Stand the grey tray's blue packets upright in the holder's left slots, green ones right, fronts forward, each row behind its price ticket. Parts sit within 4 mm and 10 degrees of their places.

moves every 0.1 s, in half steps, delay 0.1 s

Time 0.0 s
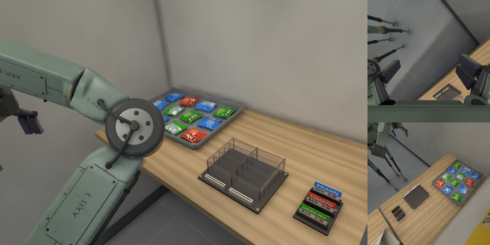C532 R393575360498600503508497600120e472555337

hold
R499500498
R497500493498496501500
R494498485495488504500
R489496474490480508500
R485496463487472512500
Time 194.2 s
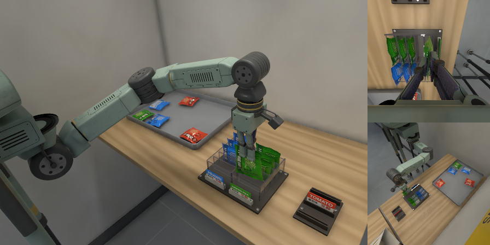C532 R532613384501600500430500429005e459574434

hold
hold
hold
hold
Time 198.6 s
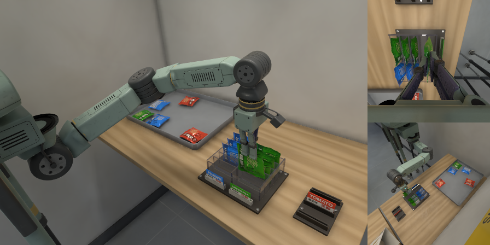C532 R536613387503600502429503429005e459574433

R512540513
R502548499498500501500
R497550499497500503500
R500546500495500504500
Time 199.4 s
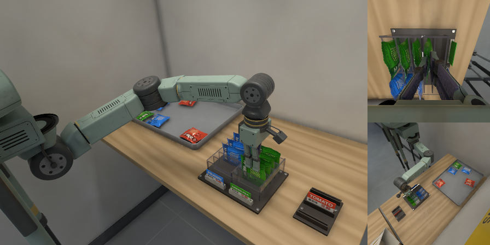C532 R537629389500600499429499429005e461582435

R500504500500500500517
hold
hold
hold
hold
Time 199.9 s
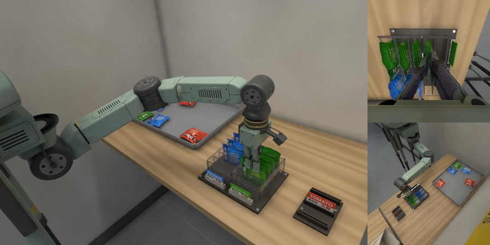C532 R537630389500600499429499429005e461583435

hold
hold
hold
hold
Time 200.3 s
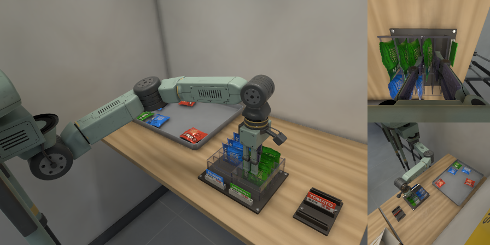C532 R537630389500600499429499429023e461583435

hold
hold
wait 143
R500500500500500500485
hold
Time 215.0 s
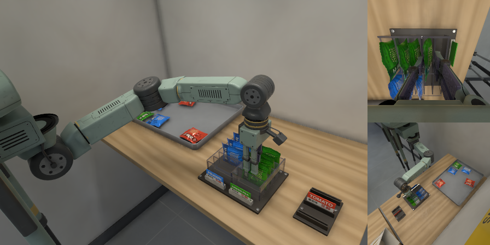C532 R537630389500600499429499429023e461583435

hold
hold
hold
hold
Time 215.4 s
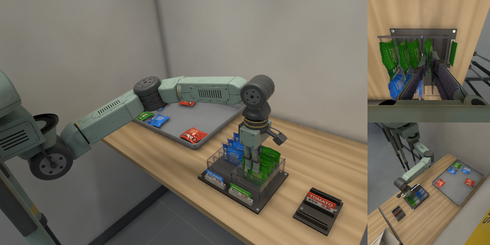C532 R537630389500600499429499429006e461583435

R500498500
R500494500
R498492501
R499494503
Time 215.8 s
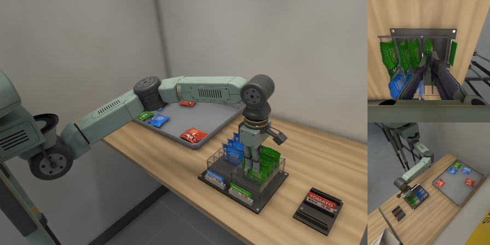C532 R537630389500600499429499429006e461582435

R499496503
R499500503
R498504501
R498506501
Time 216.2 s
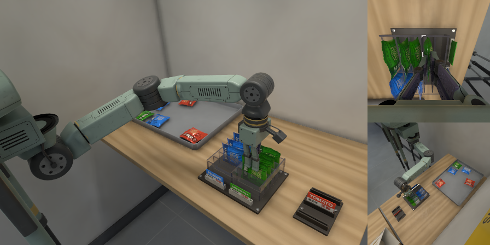C532 R537629390500600499429499429006e460582436

R500506500
hold
R500502500500500500514
hold
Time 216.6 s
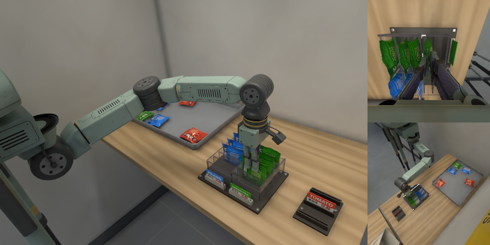C532 R537630390500600499429499429006e460583436

hold
hold
hold
hold
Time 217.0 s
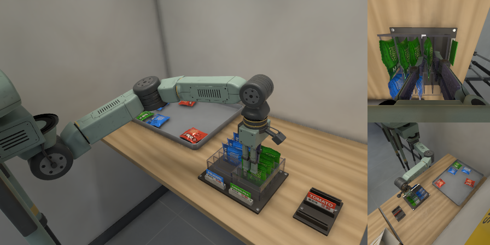C532 R537630390500600499430499429020e460583436

R500494500
R500478500
R500466500
R500462500
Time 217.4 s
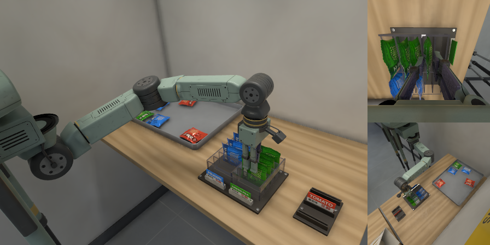C532 R537628390500600499429499429020e460582436

R503466503
R510474509
R519484520502500499500
R530492535
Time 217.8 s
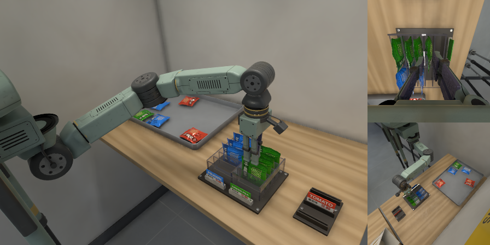C532 R538621390500600499429499429020e460578434

R536498541
R536504540
R528506532
R515504516
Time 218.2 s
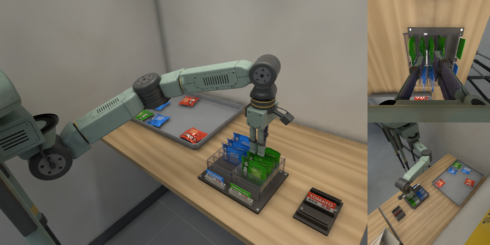C532 R545620398500600500429500429020e463578430

R504502505
hold
hold
R503502501499492498493
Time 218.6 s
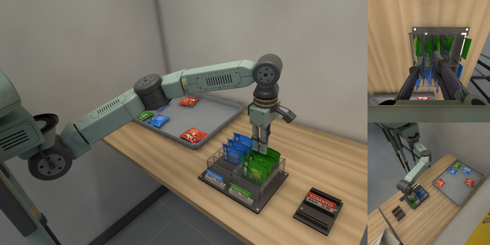C532 R547621400500600500429500429020e463579430

R503504501499488498500
R503506501500488500500
R500508500
R500510500
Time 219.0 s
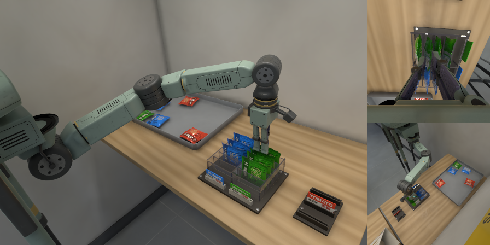C532 R547622401500600500435500424013e463579430

R500512500
R500512500
R500510500500500500507
R499508498500502500500
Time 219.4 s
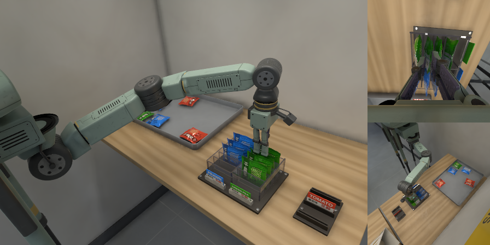C532 R547624401500600500435500424013e463580431

R499506498500506500500
R499506498500508500500
R500508500500506500500
R500508500500504500500
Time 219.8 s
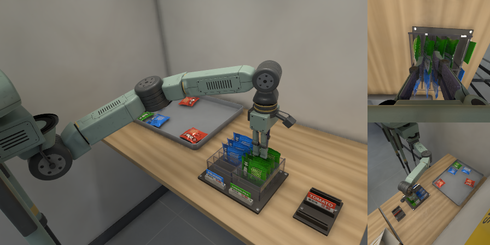C532 R547625400500600500432500426020e463581431

R500508500500504500500
R500506500
R500504500
R500502500
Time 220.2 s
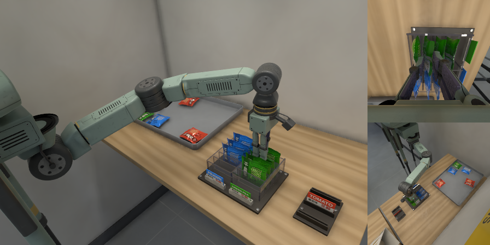C532 R547627400500600500430500428020e463582431

R500502500500500500488
hold
hold
hold
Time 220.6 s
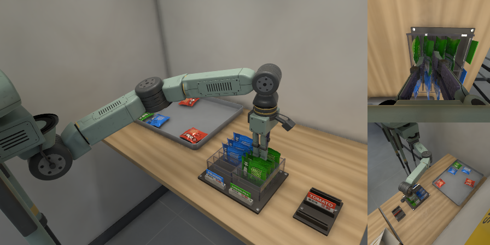C532 R547627400500600500430500428015e463582431

hold
R500500500500500500497
hold
hold
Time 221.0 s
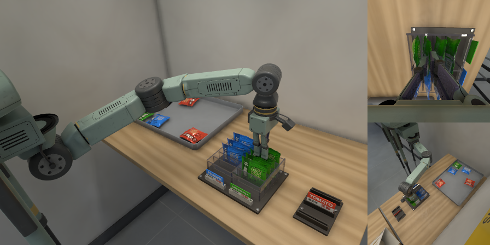C532 R547627400500600500430500428004e463582431

R500496500
R500494500
R503492501
R504494500
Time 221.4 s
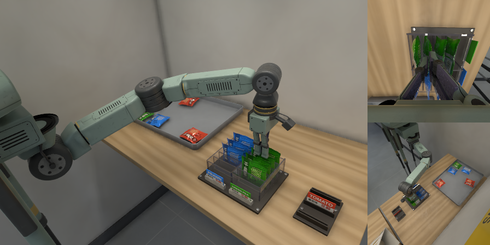C532 R547627400500600500430500428002e463581431

R504498500
R504502500
R503504501
R502506499
